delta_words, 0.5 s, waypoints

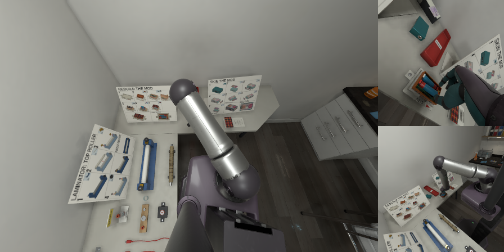R 136 879 480, 33 94 1, -5 1 100, 13, tips 15 27 124, 15 66 126, 7 44 74, -10 40 66, -22 40 59. Base. Camera 1770, 0 89 45, 100 0 0

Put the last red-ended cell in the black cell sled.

R right 28 up 12 near 1 tipleft 36 close 1t500501500i500500500m500500500r500500500l500500500 B500500500
